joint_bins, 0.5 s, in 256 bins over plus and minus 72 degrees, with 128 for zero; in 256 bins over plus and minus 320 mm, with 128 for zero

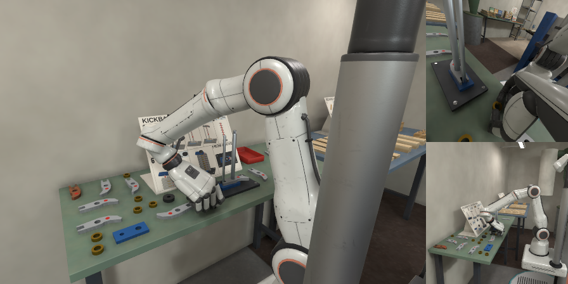R joints -19 10 111 -56 111 145, 452 9 -3, 20 -24 -95, -86 -51 -5, 8, tips 25 45 153, 25 89 154, 9 61 101, -14 57 90, -30 56 81. Torso joints 275. Base. Camera -156 380 451, 79 -53 -30, -55 -84 2

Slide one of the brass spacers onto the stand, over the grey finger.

126 121 120 115 145 108 0 128 126 129 128 129 129 128 128 125 128 128 125 128 129 126 128 128 128 128
